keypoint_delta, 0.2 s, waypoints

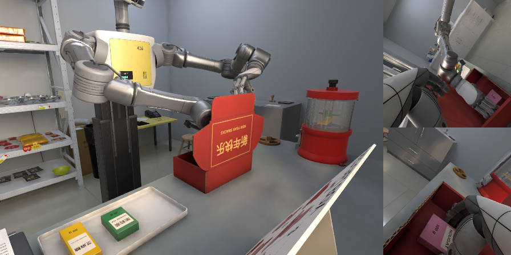R 109 342 755, 0 100 0, 74 0 67, 64, tips 12 10 134, 25 90 135, 7 90 135, -11 91 131. L 204 115 823, 3 91 -41, 77 24 59, 79, tips 11 -4 134, 25 -98 135, 6 -99 135, -12 -99 131. Base. Camera 1165, 0 25 97, 100 0 0

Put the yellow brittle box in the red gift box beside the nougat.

R500491500500500501501500499t500500500i500499500m500499500r500500500 L499499499504502504497501499t500499500i500500500m500500500r500500500 B500500500
